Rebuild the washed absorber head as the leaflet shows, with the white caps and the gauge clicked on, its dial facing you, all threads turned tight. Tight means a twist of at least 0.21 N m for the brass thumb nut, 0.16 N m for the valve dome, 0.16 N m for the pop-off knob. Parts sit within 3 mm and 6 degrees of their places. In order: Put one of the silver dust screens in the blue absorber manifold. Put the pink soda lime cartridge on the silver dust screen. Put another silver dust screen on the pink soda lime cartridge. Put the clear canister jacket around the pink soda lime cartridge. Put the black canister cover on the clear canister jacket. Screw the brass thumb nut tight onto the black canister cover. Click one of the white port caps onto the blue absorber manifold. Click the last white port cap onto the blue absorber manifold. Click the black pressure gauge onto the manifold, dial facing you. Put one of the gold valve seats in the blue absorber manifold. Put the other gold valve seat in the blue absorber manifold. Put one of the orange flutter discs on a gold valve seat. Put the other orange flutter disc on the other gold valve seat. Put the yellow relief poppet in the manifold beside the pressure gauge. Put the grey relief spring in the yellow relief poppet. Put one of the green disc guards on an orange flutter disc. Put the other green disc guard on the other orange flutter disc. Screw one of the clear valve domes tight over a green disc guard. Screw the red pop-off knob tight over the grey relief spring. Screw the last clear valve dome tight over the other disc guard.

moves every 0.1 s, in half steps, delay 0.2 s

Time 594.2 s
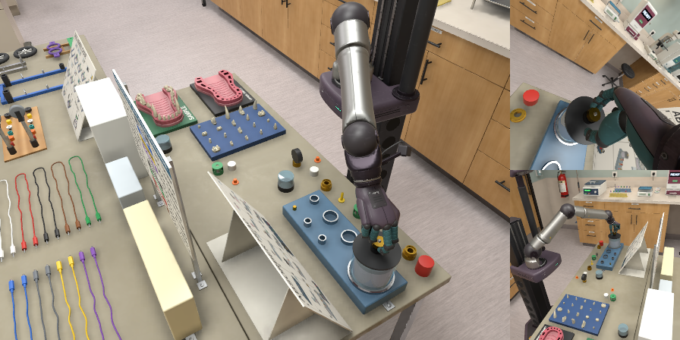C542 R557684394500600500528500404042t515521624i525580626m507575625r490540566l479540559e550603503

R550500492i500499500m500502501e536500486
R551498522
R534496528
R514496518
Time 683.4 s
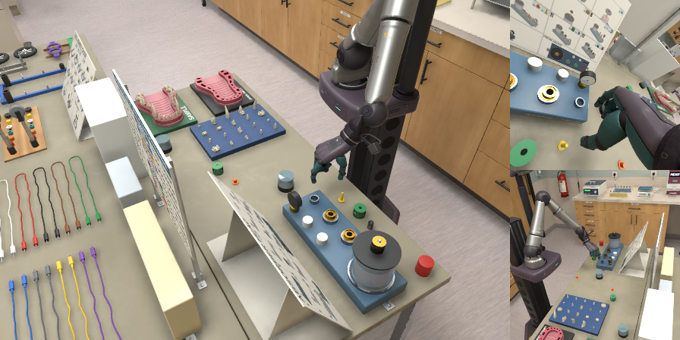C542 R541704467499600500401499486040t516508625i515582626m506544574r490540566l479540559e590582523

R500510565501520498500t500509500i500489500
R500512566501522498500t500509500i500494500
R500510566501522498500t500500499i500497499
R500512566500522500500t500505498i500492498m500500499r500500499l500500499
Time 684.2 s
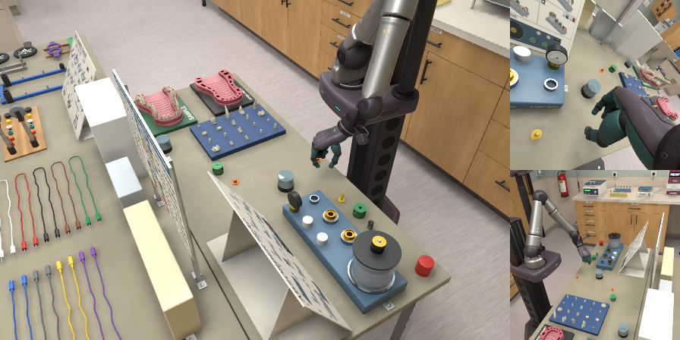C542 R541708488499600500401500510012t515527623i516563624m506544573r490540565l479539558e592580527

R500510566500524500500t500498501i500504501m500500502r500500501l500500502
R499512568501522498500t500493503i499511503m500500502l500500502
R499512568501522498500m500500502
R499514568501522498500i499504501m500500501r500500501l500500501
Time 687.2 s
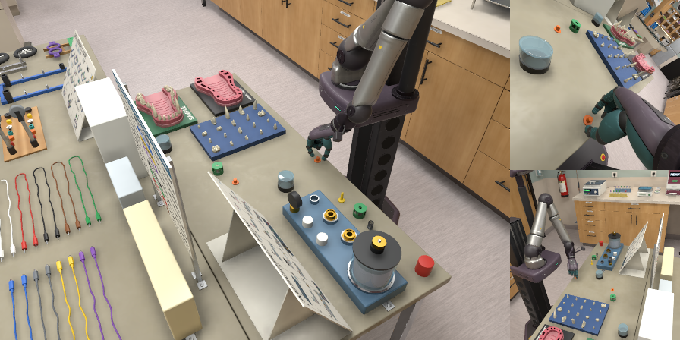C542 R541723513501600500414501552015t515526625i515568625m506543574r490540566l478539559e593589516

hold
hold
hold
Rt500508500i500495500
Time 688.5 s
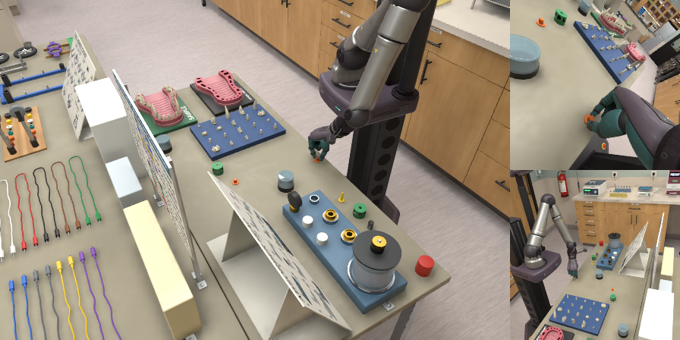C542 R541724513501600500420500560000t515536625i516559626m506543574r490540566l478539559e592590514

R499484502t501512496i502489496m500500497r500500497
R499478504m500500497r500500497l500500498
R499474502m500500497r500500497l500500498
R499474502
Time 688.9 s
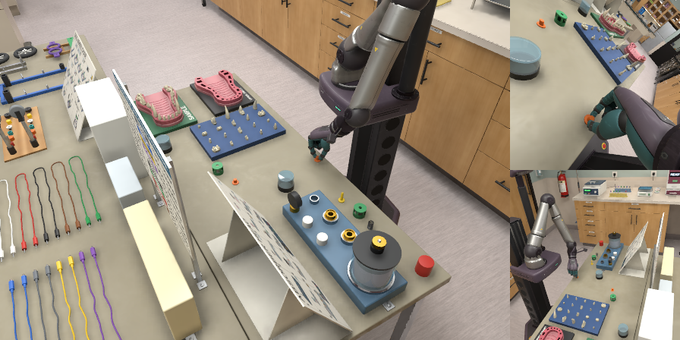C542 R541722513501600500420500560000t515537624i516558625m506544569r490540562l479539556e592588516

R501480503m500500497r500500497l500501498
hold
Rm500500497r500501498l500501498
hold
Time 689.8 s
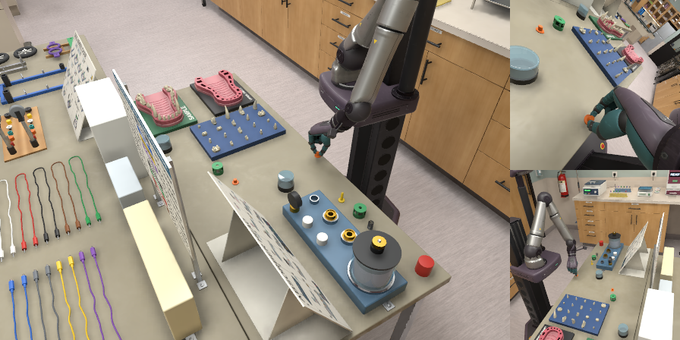C542 R541718513501600500420500560000t515537624i516558625m507545564r490541557l478541551e591585520

R507442432500470500500
R510448399500460500500
R515462375500454500500
R515474364499450502500
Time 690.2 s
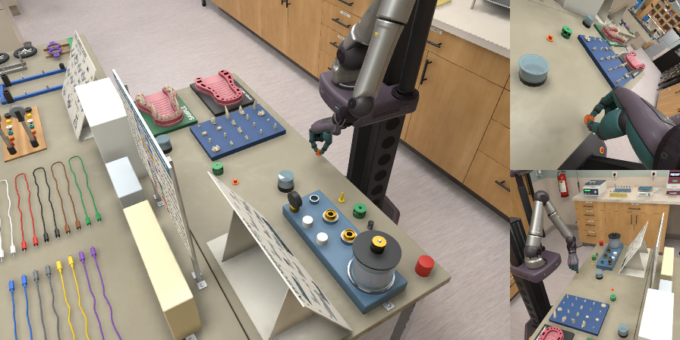C542 R542711507500600500414500551000t515537624i516558625m507545563r490542556l478541551e590580528

R516482360499450502500
R515486362499448502500
R514488366500448500500
R516488367498448499500
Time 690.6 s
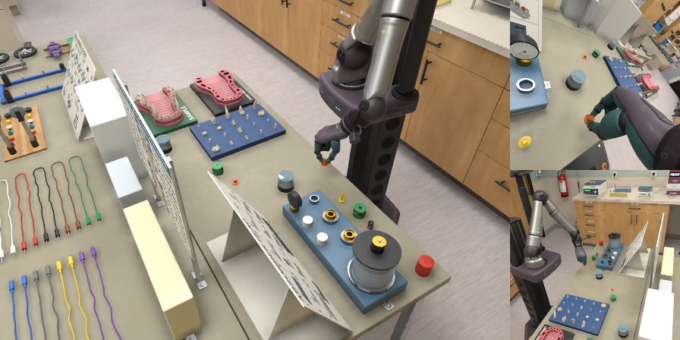C542 R544706485500600501403500526000t515537624i516558625m507545563r490542556l478541551e591582525

R513488368498450499500t502511497r500501499
R514488366498450499500
R514488366498448499500
R515486362498448499500
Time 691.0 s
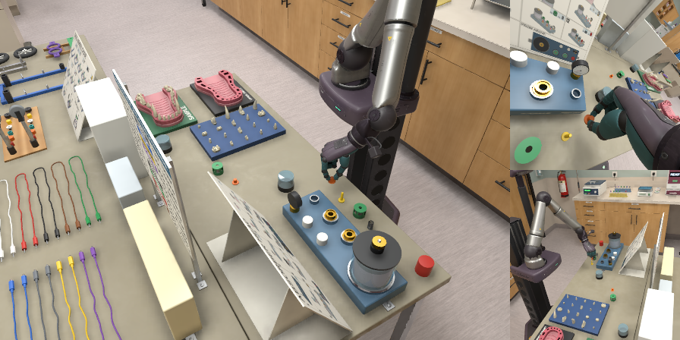C542 R547705463500600501400500497000t515537624i516558625m507545563r490542556l478541551e591585519

R516486360497448501500
R516490360497450501500
R515494364497454501500
R512506382498462499500
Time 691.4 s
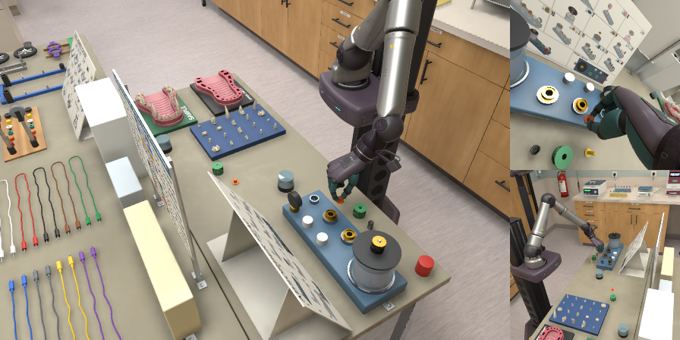C542 R549703440500600500405500469000t515537624i516558625m507545563r490543556l478541551e588590513

R508520413498472499500e473540455
R505526450498482499500
R502518477
hold
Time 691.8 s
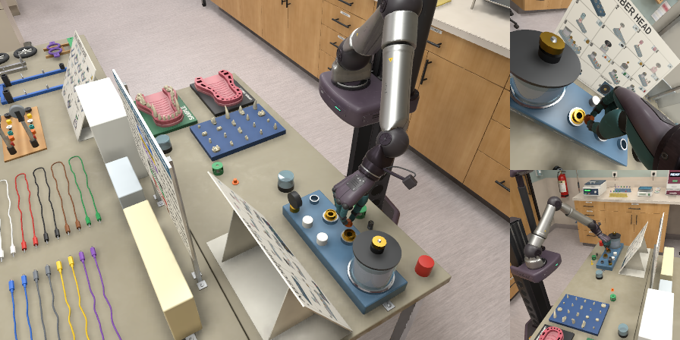C542 R551704422500600500413500450000t515537624i516558625m507545563r490543556l478541551e583596505

hold
hold
hold
R500500504
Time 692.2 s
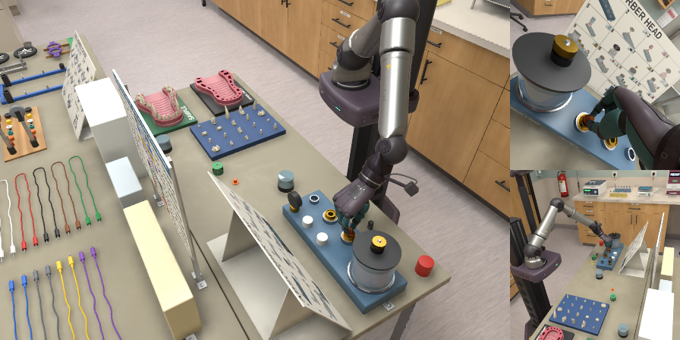C542 R551706420500600500415500448000t515537624i516558625m507545563r490543556l478541551e583597504

R500502504
R500504504
R501506503
R501506503
R501506503
R499506502
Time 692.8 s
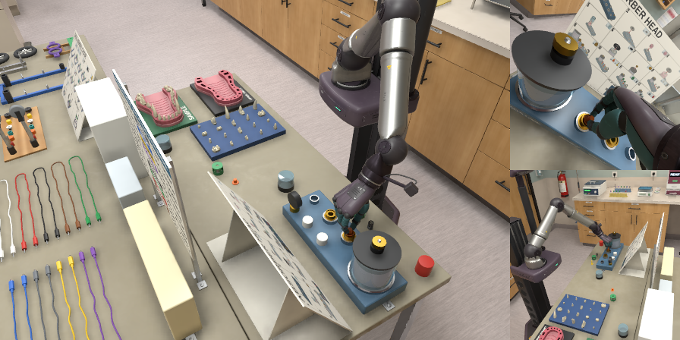C542 R551707420500600500415500448000t515537624i516558625m507545563r490543556l478541551e583598504

R499506502t502512496
hold
hold
hold
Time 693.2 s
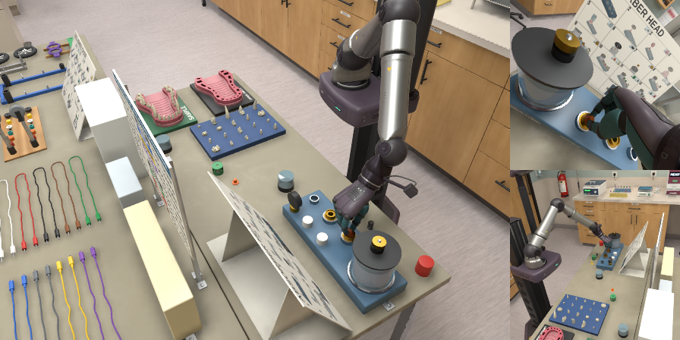C542 R551708420500600499415500448000t515537624i516558625m507545563r490543556l478541551e584598503

Rt501506498i500494498
R501498503t499500500i500499500
Rt500498500i500502500
R500496504t500496500i500504500
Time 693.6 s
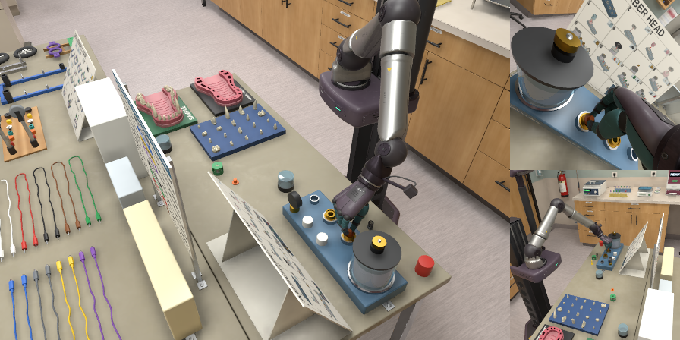C542 R551708420500600499415500448001t515536624i516559626m507545563r490543556l478541551e584598503

R497480507500502500500t501490500i500510500m500500502r500499502l500499501
R493462519500504500500t500491500i499509500m500497504r500498506l501498505
R479458548500512500500t500495500i499505500m500499507r500499504l500499504
R463470582500520500500i499500500m500500506r500499503l500499503
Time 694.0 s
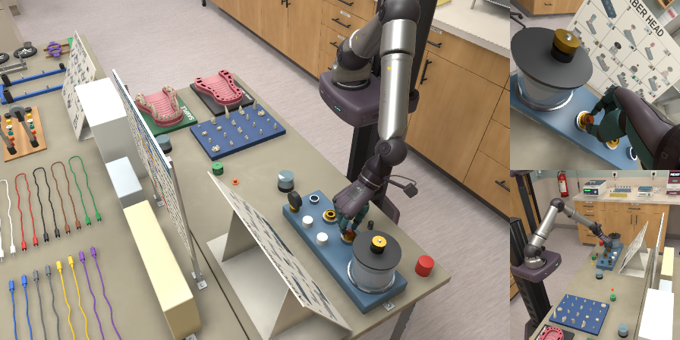C542 R551705421500600499414500449014t515526625i515568626m507543566r490541560l479540554e583597505

R451486610500528500500i500499500m500500503r500499505l500500503
R445498624500534500500m500500502
R443506630500536500500m500500502r500501503l500501503
R441508634500538500500r500500502l501500502
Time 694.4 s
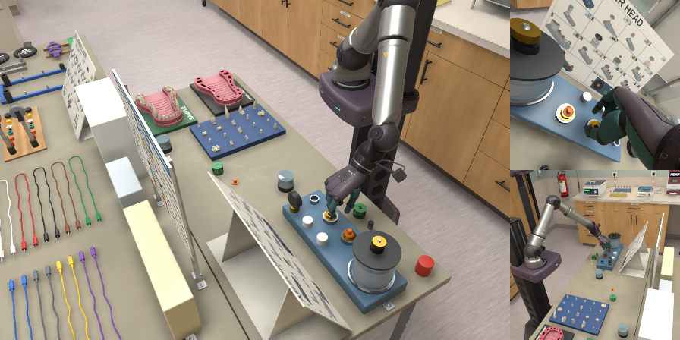C542 R543703438500600499407500462015t515526625i515568626m507543571r490540565l478540557e584590512

R437510632502538501500m499500502
R435508632502540501500m499500502
R426510623502540501500l500499501
R415510617500542500500m500501501
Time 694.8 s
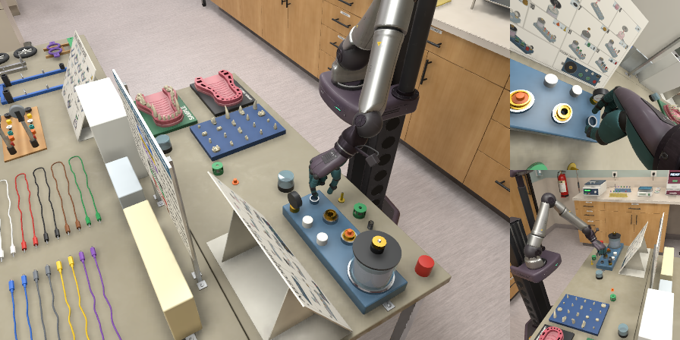C542 R534704456500600499402500480015t515526625i515568626m506543573r490540566l479540559e585586517

R400510601500542500500
R387510585500542500500
R375510567500540500500e435514474
R367510555502540501500
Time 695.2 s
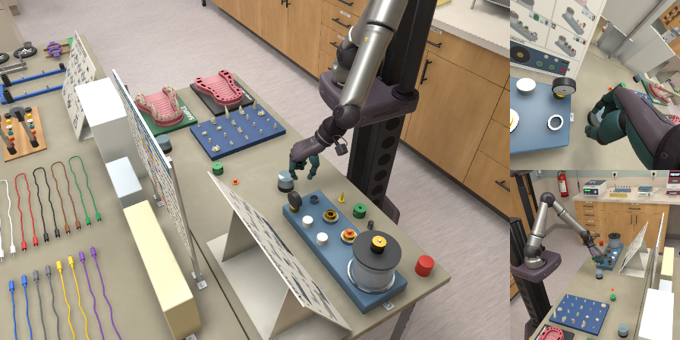C542 R516706474500600499400500506015t515526625i515568626m506544574r490540566l479539560e581585518

R364510545502540501500
R362510540500538500500
R362510540500538500500
R364512541500536500500
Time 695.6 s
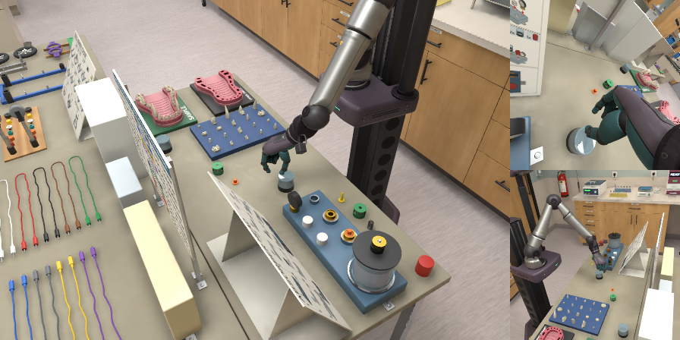C542 R494708482500600500404500528015t515526625i515568626m506544574r490540566l479539560e569588513

R371522538500534500500
R385532535500530500500
R417544525500522500500
R450548517499516502500
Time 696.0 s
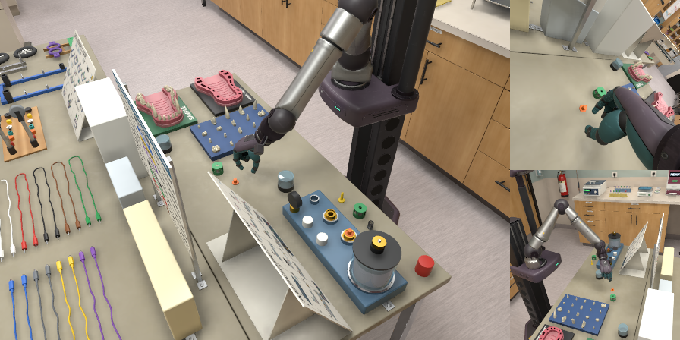C542 R476711487500600500410500544015t515526625i515568626m506544574r490540566l479539560e554595508

R479536509
R494520504499504502500
hold
hold
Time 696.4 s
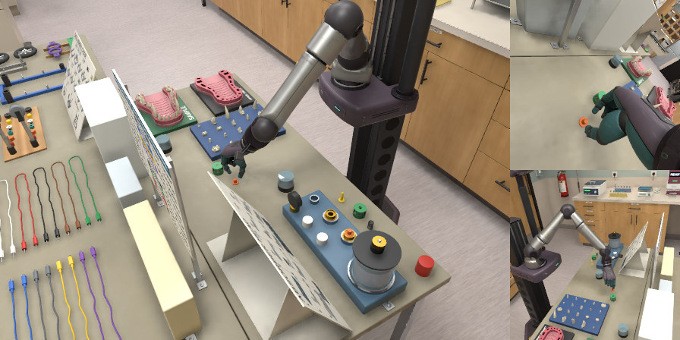C542 R469718488500600500413500550015t515526625i515568626m506544574r490540566l479539560e549601505

hold
R500508500
R500518500
R500526500
R501528503
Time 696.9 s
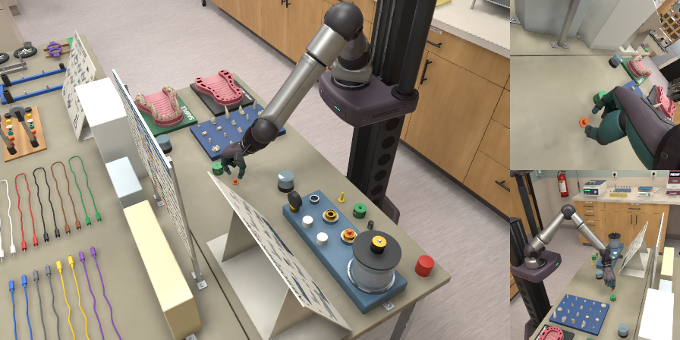C542 R469719488500600500413500550015t515526625i515568626m506544574r490540566l479539560e549602504

R501520503
hold
hold
hold
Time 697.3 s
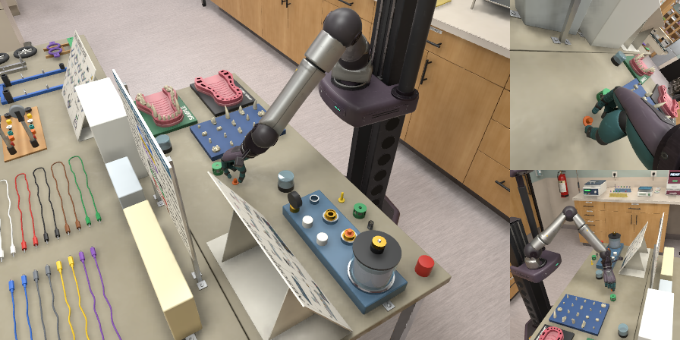C542 R469723488500600500413500550015t515526625i515568626m506544574r490540566l479539560e548605502

hold
R501502503t500506500i500494500
R501504503
Ri500494500
Rt499505500i500494500
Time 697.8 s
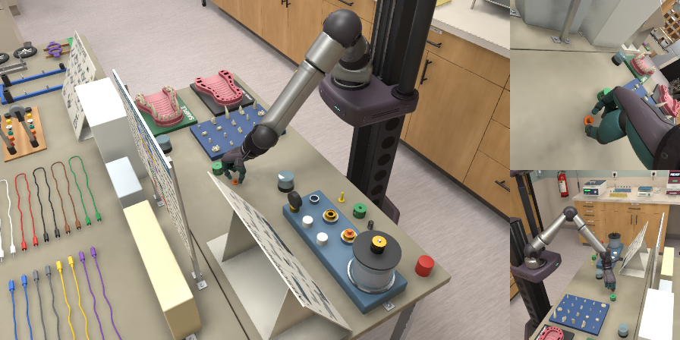C542 R469724488500600500413500550008t516531625i515563626m506544574r490540566l479539560e548605502

Rt499505500i500494500
Rt500505500i501494500
Rt500501499i500497499
Rt501505498i501493498r500500499l500501499
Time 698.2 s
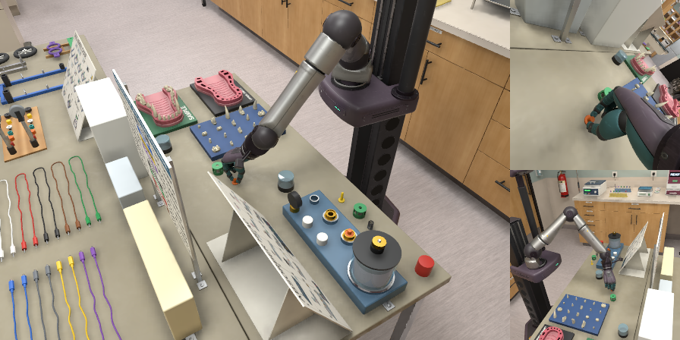C542 R469724488500600500413500550002t515534625i516558626m506544574r490540566l479539560e548606501

Rt501510496i502490496m500500497r500500497l501500497
Rt501513496i502488496l501500497
R501494503i502489496m500500497r500500497l501500497
R501490503m500500497r500500497l501500497
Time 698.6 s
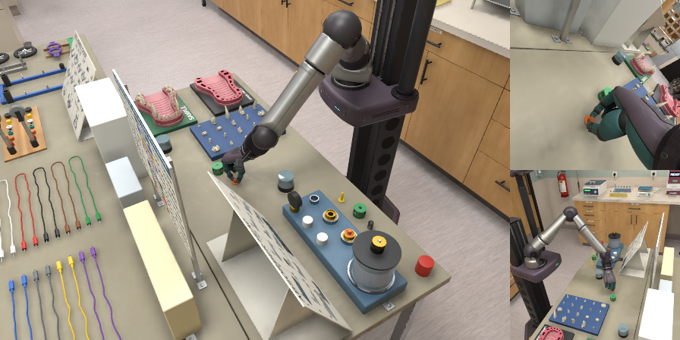C542 R469724488500600500413500550000t515535624i516557626m506544572r490540564l479539557e548606501

R501482503m500500497r500500497
R501478503m500500497r500500497l500500498
R502474501
R502472501t502511497m500500497r500501497l500501498
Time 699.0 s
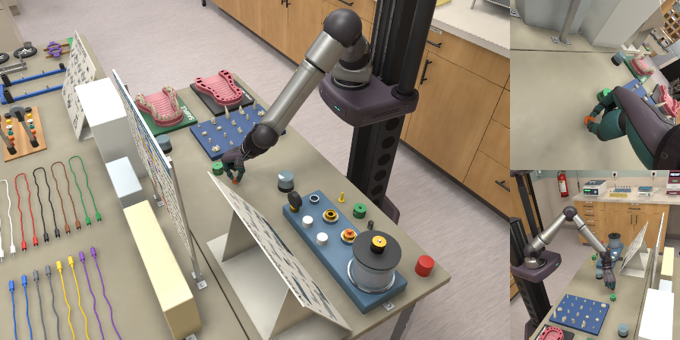C542 R469722488500600500413500550000t515535624i516557626m506544568r491539560l479539554e549604502

hold
R501488503m500500497
Rm500500497r499501499l500501499
hold
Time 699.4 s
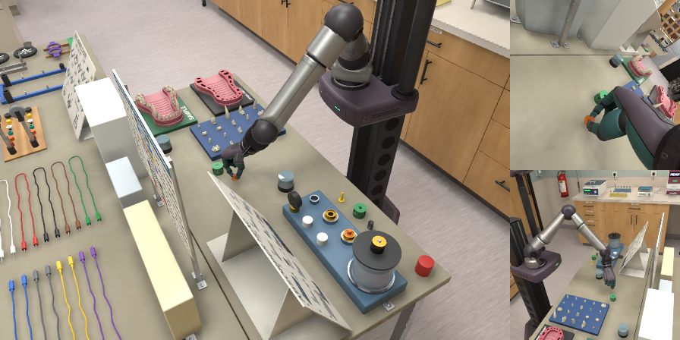C542 R469718488500600500413500550000t515535624i516557626m506544565r491540558l479540552e549602504

hold
R504474501500494500500m500501499r500501499l500501499
R509450499500486500500
R528422489498476499500
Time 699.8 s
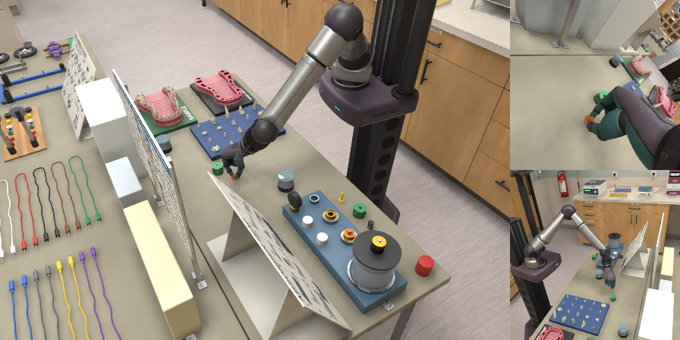C542 R469718488500600500413500550001t515535624i516557626m506545563r490541557l478541551e549602504

R550410481500468500500r500502499e543426560
R582420466500460500500e558428559
R608442454500454500500
R624468448500452500500
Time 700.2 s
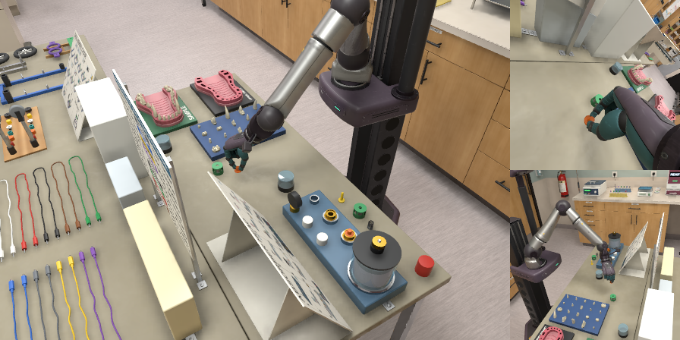C542 R476705485500600500406500535001t515535624i516557626m506545562r490543556l478542551e556591513

R631484444500450500500
R631494444500450500500
R631498444501450498500
R631498444501450498500
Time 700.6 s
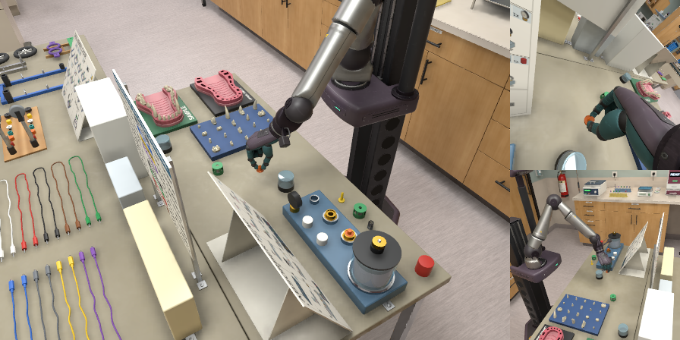C542 R496701476500600500400500509001t515535624i516557626m506545562r490543556l478542551e568584518

R628500441501448498500
R626498431498448499500
R619498420498448499500
R609498408498450499500
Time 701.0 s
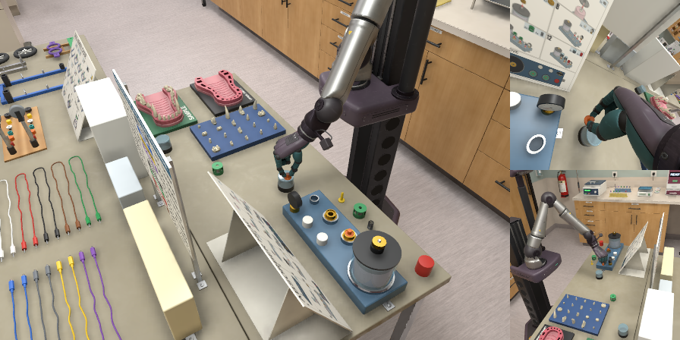C542 R517701466500600501402500480001t515535624i516557626m506545562r490543556l478542551e576582521

R597500394500452500500
R584504389500456500500
R570510392500460500500
R553520415498468499500
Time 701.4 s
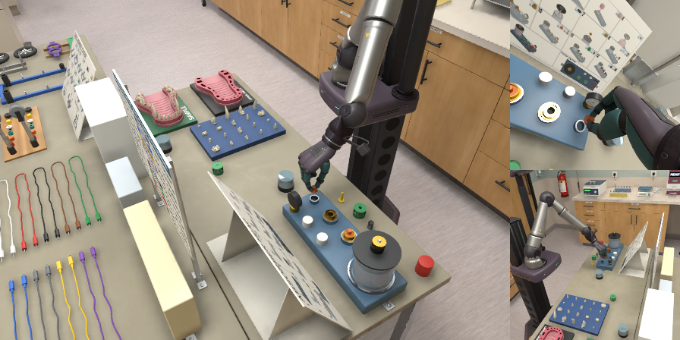C542 R533701450500600501411500454001t515535624i516557626m506545562r490543556l478542551e580584519

R533530442498478499500
R517526472
hold
R503504499
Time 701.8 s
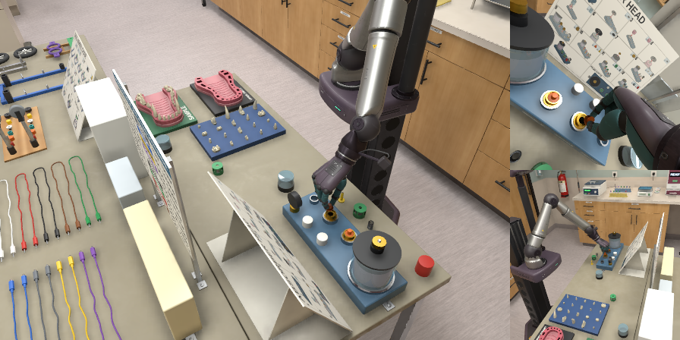C542 R541706438500600501419500441001t515535624i516557626m506545562r490543556l478542551e581588513

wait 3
R502500501
R501502503
R501506503
R501506503
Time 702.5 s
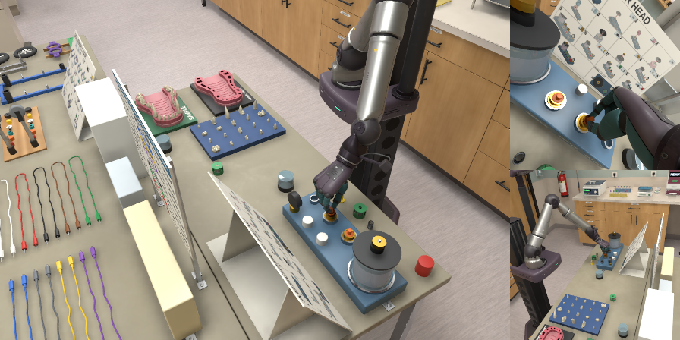C542 R541706438500600500419500441001t515535624i516557626m506545562r490543556l478542551e581589513

R501508503
R501506503
R499506502t503512496
hold
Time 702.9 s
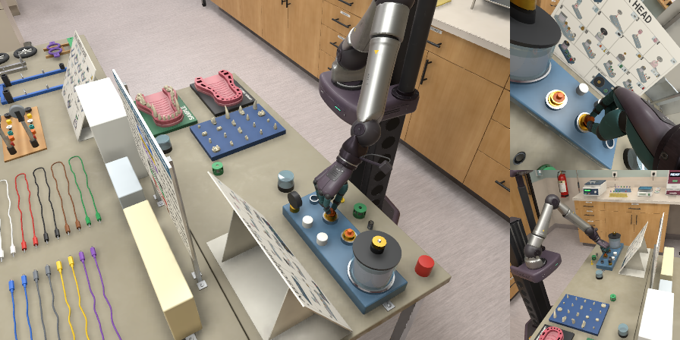C542 R541708438500600500419500441001t515535624i516557626m506545562r490543556l478542551e582590512

hold
hold
R501498503t501508498i501492497
Rt500503499i500497499
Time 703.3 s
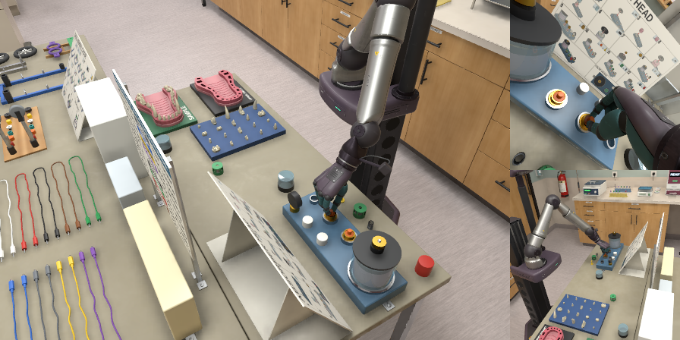C542 R541708438500600500419500441001t516535624i516557626m506545562r490543556l478542551e582590511

Rt500499500i500501500
R501494503t500497500i500503500
R502480505501502498500t500495500i500505500
R506464511501506498500t499485500i499516500m500499505r500498504l500498504
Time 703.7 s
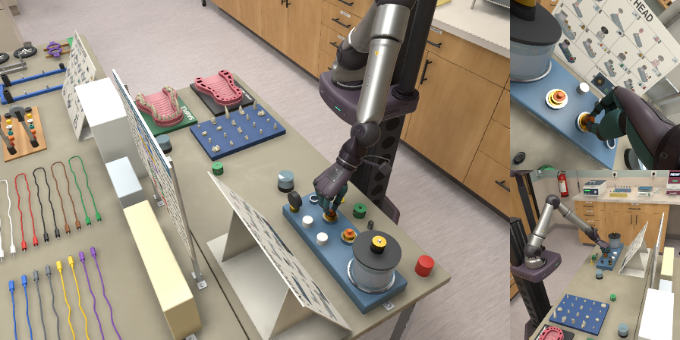C542 R541708438500600500419500441003t516534624i516559626m506545562r490543556l478542551e582590511

R515464534500518500500t499488500i499513500m500499504l500499503
R529478558500530500500m500499507r500498507l501498506
R537494575500538500500m500500506r500499504e540484529
R540506580500542500500m500500506r500500504l500500503e540490524
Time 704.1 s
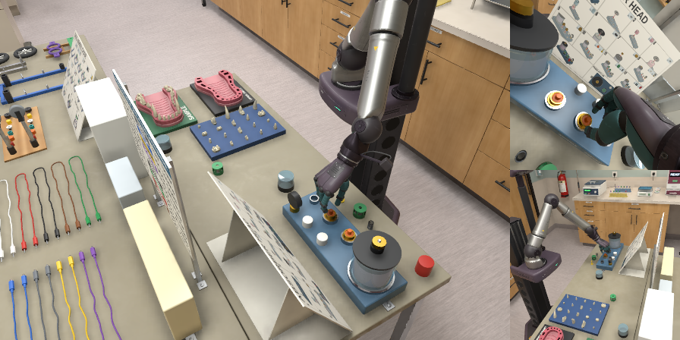C542 R543703442501600500415501448023t515521624i515573626m506544567r490541560l478540555e583586516

R538512579500544500500m500500504r500500502l500500502
R538518579499544502500r500500502l500500502
R538524577499544502500r500500502
R535530574502542501500
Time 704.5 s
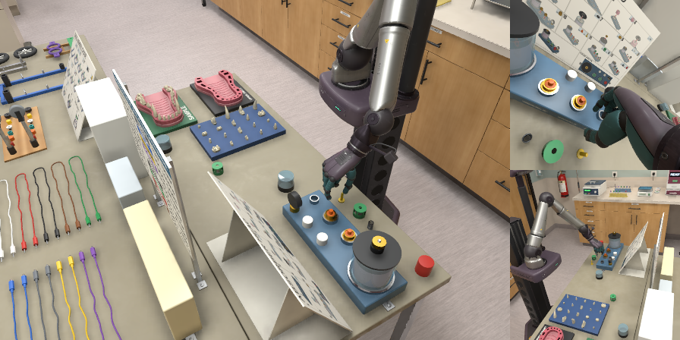C542 R549705454501600500405501470024t515520624i515574626m506544574r490541565l479539559e589585520

R527538558502534501500
R517540539500524500500
R509532521
hold
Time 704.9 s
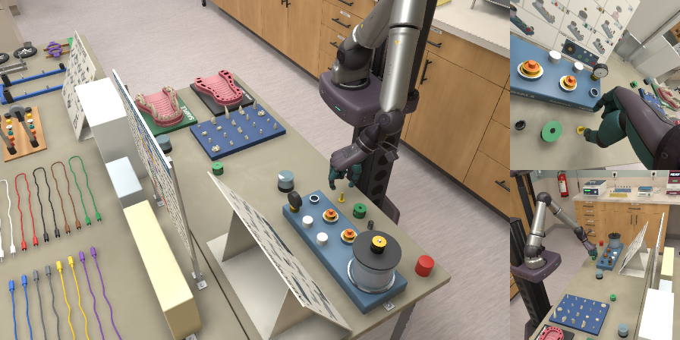C542 R554710463500600500401500488024t515520624i515574626m506544574r490541566l479539559e595587519

hold
hold
hold
R499510502503500499500t500505500i500494500
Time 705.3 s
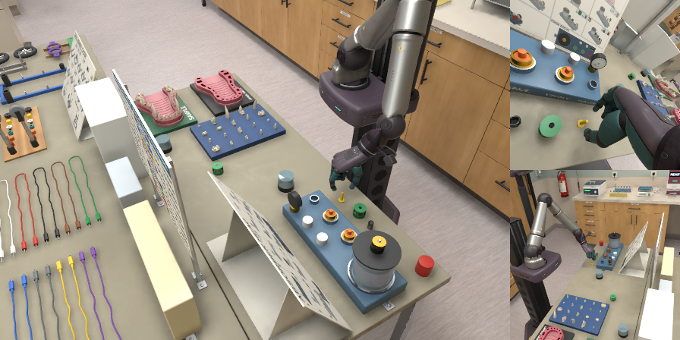C542 R554713465500600499400500492024t515520624i515573626m506544574r490541566l479539559e596588518

R499522502
R501534503t500505500i500494500
R501536503t500504500i500494500
R501528503t500504500i500494500
R499516502t500504500i500493500
